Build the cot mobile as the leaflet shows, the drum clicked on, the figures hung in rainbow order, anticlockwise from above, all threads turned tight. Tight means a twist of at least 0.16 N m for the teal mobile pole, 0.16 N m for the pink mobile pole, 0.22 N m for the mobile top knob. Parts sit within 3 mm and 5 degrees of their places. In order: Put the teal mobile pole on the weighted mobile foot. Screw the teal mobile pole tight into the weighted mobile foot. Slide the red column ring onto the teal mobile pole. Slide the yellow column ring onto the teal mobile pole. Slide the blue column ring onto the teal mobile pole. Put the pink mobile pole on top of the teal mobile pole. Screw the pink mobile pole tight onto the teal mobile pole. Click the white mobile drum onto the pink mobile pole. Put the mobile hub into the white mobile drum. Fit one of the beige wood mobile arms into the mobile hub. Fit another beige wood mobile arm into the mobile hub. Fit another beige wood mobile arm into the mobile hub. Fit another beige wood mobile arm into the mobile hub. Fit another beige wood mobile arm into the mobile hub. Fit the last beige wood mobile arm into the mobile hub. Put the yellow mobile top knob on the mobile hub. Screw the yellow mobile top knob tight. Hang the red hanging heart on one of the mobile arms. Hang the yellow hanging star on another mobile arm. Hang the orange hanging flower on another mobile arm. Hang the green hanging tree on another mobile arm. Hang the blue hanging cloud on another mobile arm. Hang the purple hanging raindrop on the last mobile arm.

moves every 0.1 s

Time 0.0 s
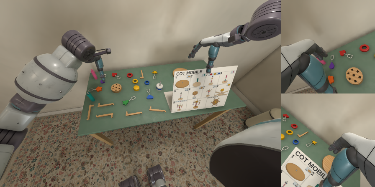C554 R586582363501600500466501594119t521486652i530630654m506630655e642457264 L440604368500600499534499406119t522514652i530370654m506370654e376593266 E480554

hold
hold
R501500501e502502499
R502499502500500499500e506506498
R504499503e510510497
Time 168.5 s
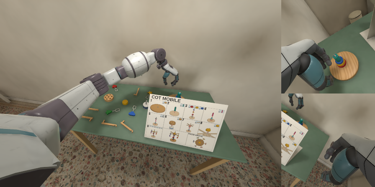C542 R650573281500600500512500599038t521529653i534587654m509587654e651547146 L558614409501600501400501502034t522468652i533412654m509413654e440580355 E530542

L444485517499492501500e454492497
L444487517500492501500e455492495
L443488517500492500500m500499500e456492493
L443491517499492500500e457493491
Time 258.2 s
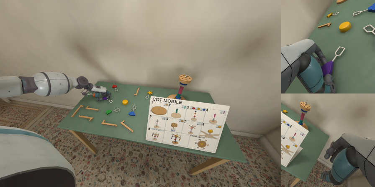C542 R650573281500600500512500599038t521529653i534587654m509587654e651547146 L416662409503600502413503450019t525469633i525414635m509445579e350551310 E530542

hold
Lt499502500i500499500
L500499500t500502500i500499500
L500492500t500506501i500495500m500500501
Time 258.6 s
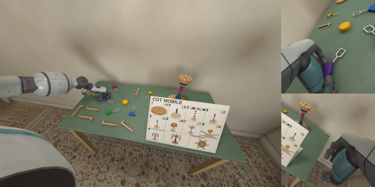C542 R650573281500600500512500599038t521529653i534587654m509587654e651547146 L416661409503600502413503450022t524471633i525413635m509445579e350551310 E530542

L501482500t500505500i499495500m500501506
L506468500t500503500m500500507
L514459499499500501500m500500507
L524454499498499502500m500500507
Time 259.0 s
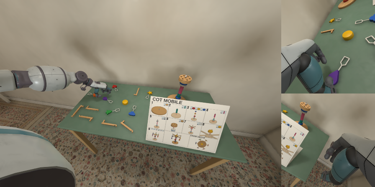C542 R650573281500600500512500599038t521529653i534587654m509587654e651547146 L420648409502600501413502450028t524475633i525408635m509445587e349545309 E530542

L532455498498498502500m500501506
L537456497498498502500m500500505
L538457495498498502500
L538456494498498501500
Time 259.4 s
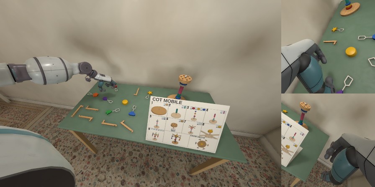C542 R650573281500600499512501599038t521529653i534587654m509587654e651548146 L434630407499600499415498448028t524475633i524408635m509445593e349542309 E530542

L537455493499498501500
L536455492499498500500
L536455492500498500500
L535455490500498500500
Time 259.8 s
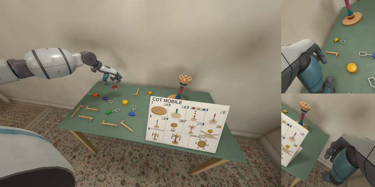C542 R650573281500600499512500599038t521529653i534587654m509587654e651548146 L449612404498600498416497445028t524475633i524408635m509445593e350544311 E530542

L535455490500498500500e507508510
L534455489500498499500e509510511
L536451487500498499500
L536451486501498499500
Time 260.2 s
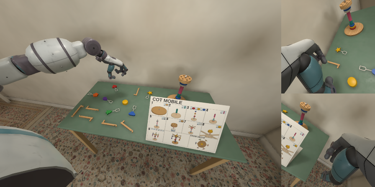C542 R650573281500600499512500599038t521529653i534587654m509587654e651548146 L463593399498600498418498443028t524475633i524408635m509445593e353549315 E530542

L533455487501498499500
L531456487501497499500
L529459488
L522469491500498499500
